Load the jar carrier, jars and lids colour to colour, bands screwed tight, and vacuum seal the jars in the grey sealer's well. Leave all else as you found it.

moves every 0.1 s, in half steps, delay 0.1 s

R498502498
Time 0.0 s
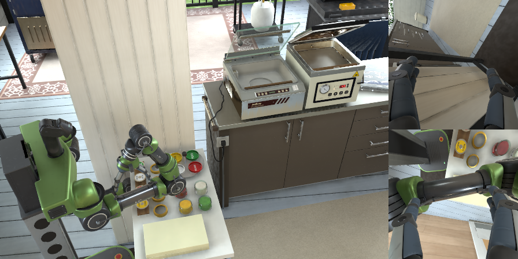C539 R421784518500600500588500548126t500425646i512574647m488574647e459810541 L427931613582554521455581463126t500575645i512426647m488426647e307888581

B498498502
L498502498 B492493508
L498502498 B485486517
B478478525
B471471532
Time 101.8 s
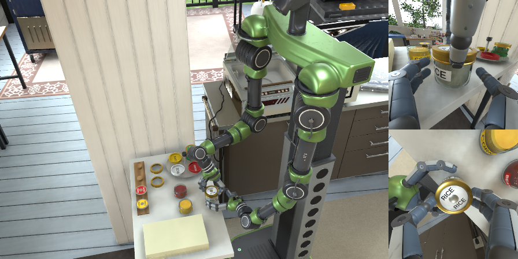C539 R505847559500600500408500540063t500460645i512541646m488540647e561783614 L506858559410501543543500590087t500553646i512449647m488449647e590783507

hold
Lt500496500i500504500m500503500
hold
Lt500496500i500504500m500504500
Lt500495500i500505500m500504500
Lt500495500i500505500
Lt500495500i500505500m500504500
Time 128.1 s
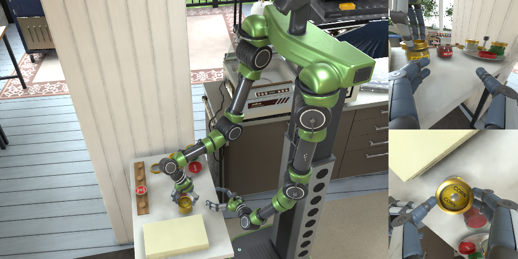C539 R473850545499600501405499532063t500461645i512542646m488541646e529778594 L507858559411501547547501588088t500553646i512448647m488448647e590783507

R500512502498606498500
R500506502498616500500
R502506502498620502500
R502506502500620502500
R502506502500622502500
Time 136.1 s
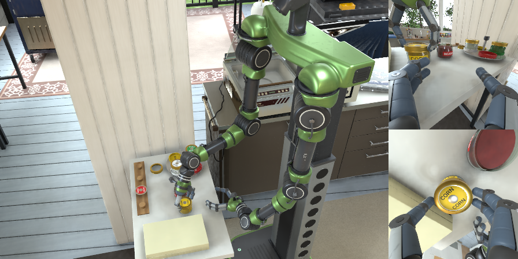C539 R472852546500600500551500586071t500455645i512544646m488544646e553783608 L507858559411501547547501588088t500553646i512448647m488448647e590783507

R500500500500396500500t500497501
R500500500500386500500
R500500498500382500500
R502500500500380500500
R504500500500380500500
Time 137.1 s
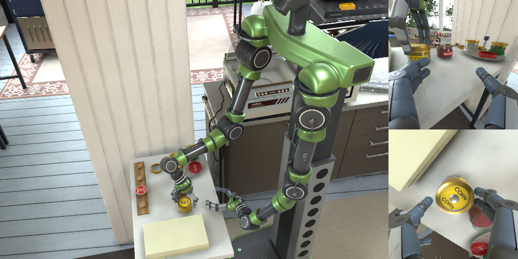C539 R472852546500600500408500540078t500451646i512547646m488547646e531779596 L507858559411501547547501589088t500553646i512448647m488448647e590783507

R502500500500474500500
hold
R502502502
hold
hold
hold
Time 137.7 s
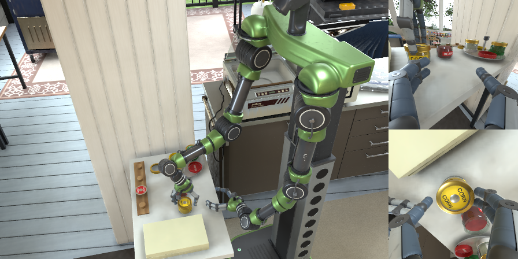C539 R472852546500600500403500524078t500451646i512547646m488547646e528777594 L507858559411501547547501588088t500553646i512448647m488448647e590783507

hold
R502502502
hold
hold
R498500502
R496498502
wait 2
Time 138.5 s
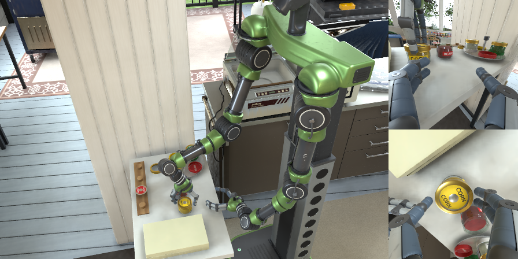C539 R472852547500600500403500524078t500451646i512547646m488547646e527777594 L507858559411501547547501588088t500553646i512448647m488448647e590783507

hold
Rt500504500i500495500m500495500
Rt500505500i500494500
Rm500495500
Rt500505500i500495500m500495500
Rt500505500i500495500m500495500
Rt500505500i500500501m500495500
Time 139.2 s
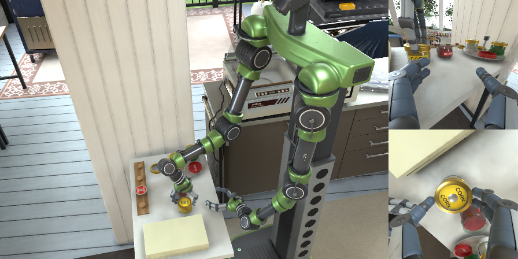C539 R472851547500600500403500524066t500458646i512541647m488541646e527777594 L507858559411501547547501588088t500553646i512448647m488448647e590783507

Rt500511499i500492500m500492500
Rt500522496i500482498m500483498
Rt500532492i500474495m500475496
R500506500m500475495
R500510500500504500500t500532491i500473494m500473494
R500512500500526500500
R502512500500554500500m500474495
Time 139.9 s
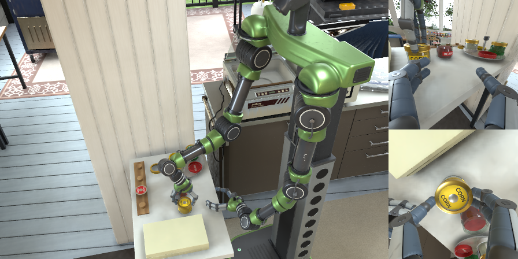C539 R472852547500600500403499525063t500459645i512540646m488540646e527777593 L507858559411501547547501588088t500553646i512448647m488448647e590783507

R502512500500584500500
R500512502500604500500
R500512502500616500500
R500512502498620500500
R500512502498622500500
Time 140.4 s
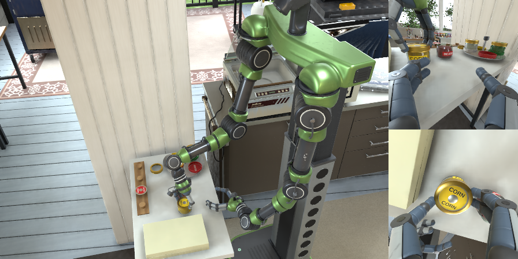C539 R471852546500600501442499581063t500459645i512540646m488540646e535780599 L507858559411501547547501589088t500553646i512448647m488448647e589783507

R500512502498622500500
R502512502498620502500
R502512504498618502500
R502512504498606502500
R502512502498588502500
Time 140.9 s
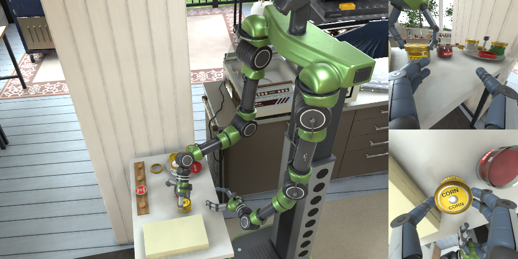C539 R471852546500600501537499593063t500459645i512540646m488540646e550783606 L507858559411501547547501588088t500553646i512448647m488448647e590783507

R502510502498556502500
hold
hold
hold
hold
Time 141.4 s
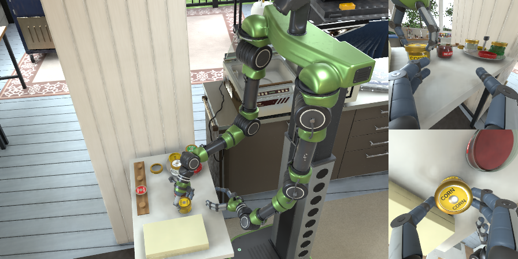C539 R471852546500600501558499581063t500459645i512540646m488540646e552783608 L507858559411501547547501588088t500553646i512448647m488448647e590783507

R504490502
R506468504500496500500
R520442507500476500500
R539428514500454500500
R557438521500434500500
R566456524498420500500
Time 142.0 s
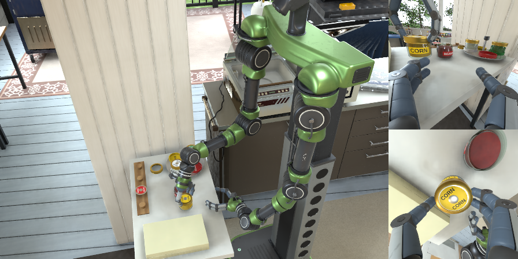C539 R474844548500600501548499588063t500459645i512540646m488540646e555783609 L507858559412501547547501588088t500553646i512448647m488448647e590783507

R570470526498414500500
R570476526500412500500
R570478526500412498500
R572478526500410498500
R572478526500410498500
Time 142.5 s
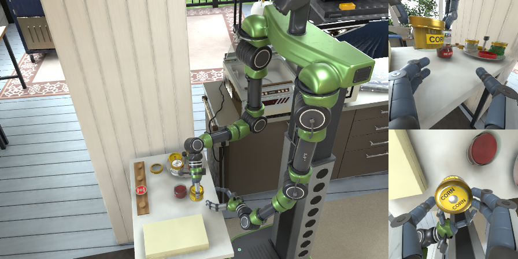C539 R489836553499600500485499599063t500459645i512540646m488540646e561783614 L507858559411501547547501588088t500553646i512448647m488448647e590783507

R570482526500410498500
R564500524502412498500
R555522521502414498500
R539550516502422498500
R525568509500436498500
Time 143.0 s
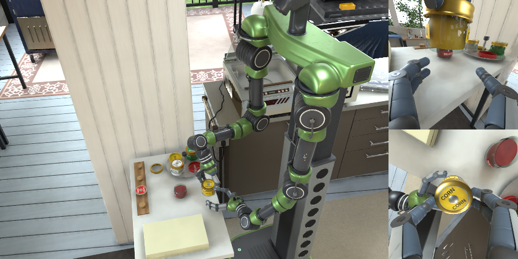C539 R503834559499600500426499567063t500459645i512540646m488540646e564783615 L507858559411501547547501588088t500553646i512448647m488448647e590783507

R512568503500454500500
R506554502500470500500
R504534502502482500500
R502518500
hold
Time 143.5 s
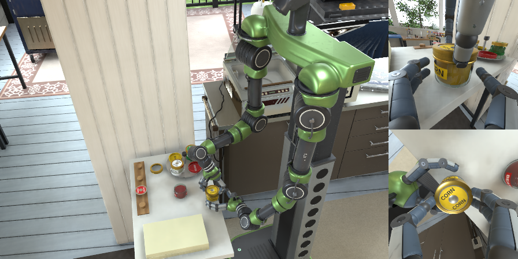C539 R506847560500600500407500537063t500459645i512540646m488540646e561783614 L507858559411501547547501589088t500553646i512448647m488448647e590783507

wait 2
Lt500497500i500503500m500504500
Lt500496500i500504500
Lm500505500
Lt500496500i500504500m500505500
Lt500496500i500504500m500505500
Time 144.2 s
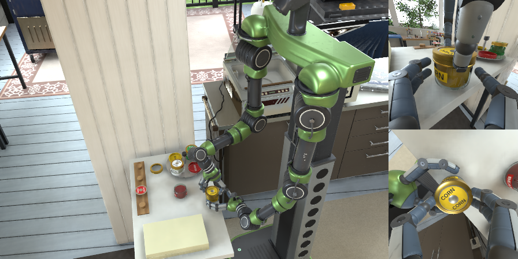C539 R506848560500600500407500536063t500459645i512540646m488540646e561783614 L507858559411501547547501589082t500550646i512451647m488451647e590783507

Lt500496500i500504500m500505500
Lt500496500i500504500m500505500
Lt500496500i500504500m500505500
Lt500496500i500504500m500505500
Rt500531493 Lt500496500i500504500m500505500
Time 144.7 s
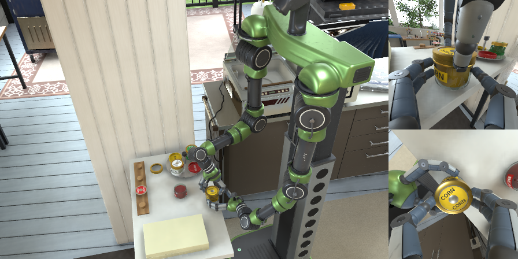C539 R506848560500600500407500536063t500459645i512540646m488540646e561783614 L507858559411501547547501588071t500545646i512456647m488458647e590783507

Lt500495500i500505500m500505500
Lt500495500i500505500m500499500
Lt500500499i500505500m500499500
Lt500495499i500504499m500504499
Lt500483497i500513498m500515498
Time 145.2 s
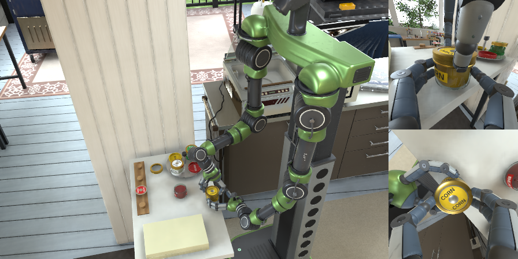C539 R506848560500600500407500536063t500459645i512540646m488540646e561783614 L507858559411501547547501589064t500542646i512461647m488459647e590783507

Lt500471493i500521496m500523496
R502500502498502500500 Lt500468491i500524495m500525495
R502500502498520500500 Lt500468491i500526494m500526495
R502500500500542500500
R502502500500566500500
R502502500500580500500
